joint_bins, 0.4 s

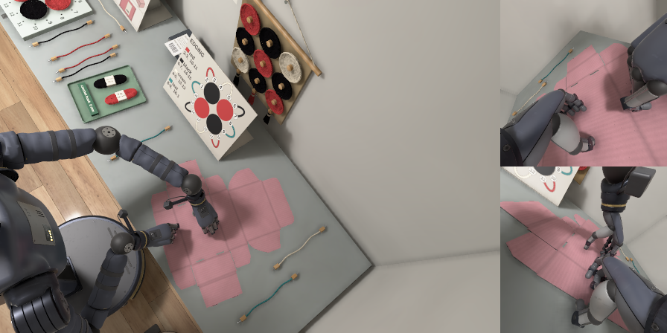R joints -7 17 -35 126 -25 -77 48, 408 -121 802, 19 -3 -98, 97 -15 19, 28, tips 16 16 107, 16 74 108, 6 43 74, -10 40 66, -21 39 59. L joints 66 -2 -86 53 91 -49 -42, 542 -152 817, 2 0 -100, -4 100 0, 56, tips 12 -13 124, 20 -79 125, 2 -89 125, -12 -85 122, -27 -87 110. Torso joints 704. Camera 382 -348 2169, 31 21 -93, 85 -49 17

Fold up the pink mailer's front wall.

129 128 128 130 128 126 127 32 130 132 127 128 128 128 128 128 128 128 128 128 128 128 128 128 128 127 129 127 128 130 162 132 132 129 129 120 129 130 134 128 128 128 128 128 128 128 128
